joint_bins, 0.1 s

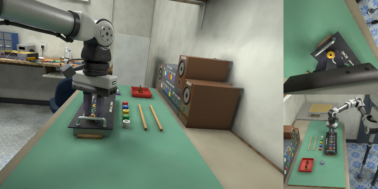R joints 88 110 -84 125 -70 84 162, 594 -149 64, -1 0 -100, -82 58 0, 25. Torso joints 571. Base. Camera 579 -616 272, 29 92 -27, 95 -27 12

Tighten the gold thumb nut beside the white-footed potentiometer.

128 128 128 128 128 128 128 92 128 128 128 128
